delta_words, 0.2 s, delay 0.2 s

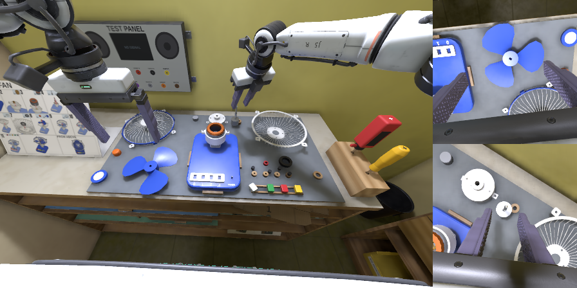R 96 338 510, -13 93 35, 93 0 36, 44. L -228 277 264, 0 100 0, -100 0 -1, 128. Camera 489, 0 76 65, 100 0 0

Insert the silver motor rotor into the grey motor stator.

R left 6 down 43 away 14 cw 8 close 9 L right 0
